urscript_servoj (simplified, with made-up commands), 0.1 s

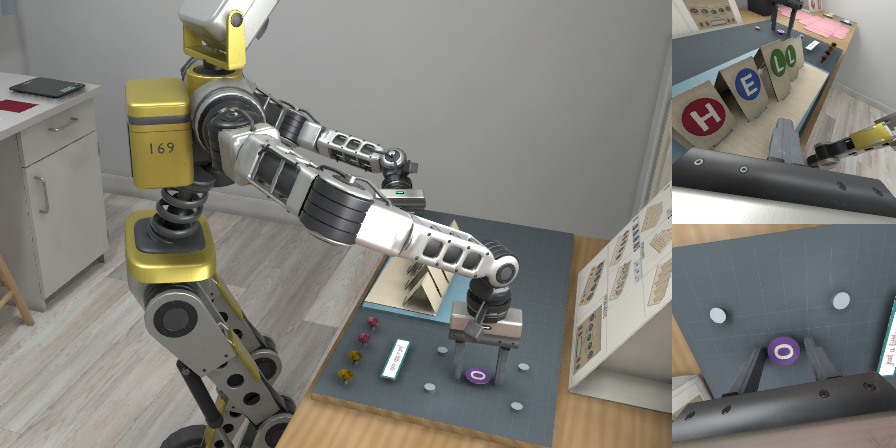R joints 96 75 -121 85 -86 64 -55, 404 -485 31, 0 0 -100, -90 44 0, 56. L joints 47 28 -65 81 -68 56 -76, 429 -31 50, -16 -87 -47, -98 18 0, 0. Torso joints 390. Base. Camera -120 -1441 817, 24 86 -44, 97 -26 3
right: servoj([1.6696, 1.3097, -2.1175, 1.4842, -1.4984, 1.1256, -0.9645])
right: rq_move(126)
left: servoj([0.8176, 0.4872, -1.1413, 1.4159, -1.1845, 0.9837, -1.3201])
left: rq_move(255)
set_torso([0.390])
set_base([0.000, 0.000, 0.0000])

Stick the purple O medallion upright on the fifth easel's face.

right: rq_move(170)
set_base([0.000, 0.000, 0.0002])
